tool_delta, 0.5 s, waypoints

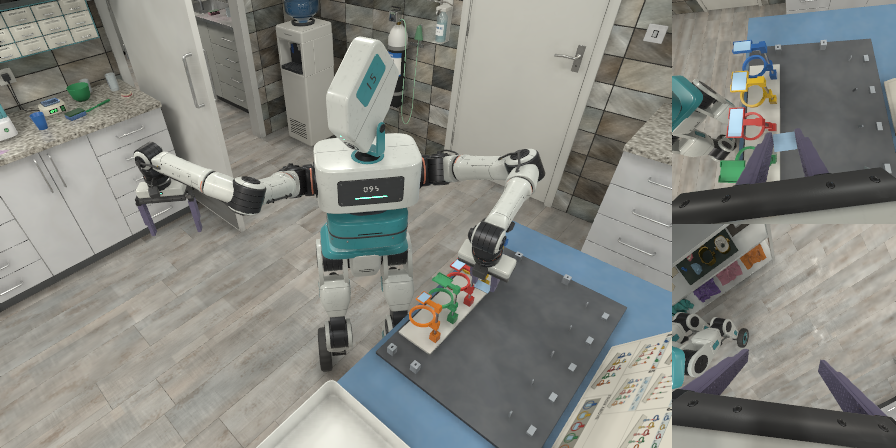R -530 845 1016, 0 100 0, -100 0 -8, 128. L 364 903 810, 21 93 32, 79 3 -61, 40. Base. Camera 1079, -3 64 77, 100 5 0

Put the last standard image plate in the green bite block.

R500500500 L477407462499494514490 B500500500
